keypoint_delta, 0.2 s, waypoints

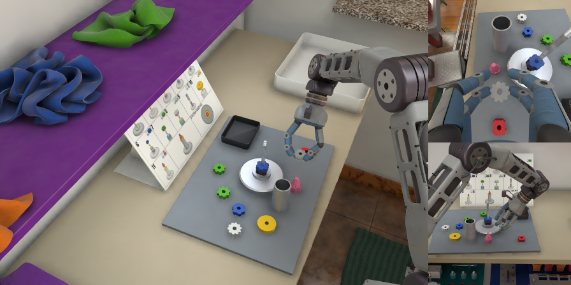R 247 872 828, -26 79 -56, -91 0 42, 28, tips 18 -22 147, 18 22 146, -18 24 147, -18 -24 147. Base. Camera 1821, 0 71 71, 100 1 0

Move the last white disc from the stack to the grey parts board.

R516540503504500500496500503t500500500i500500501m500490497r500508498 B500500500
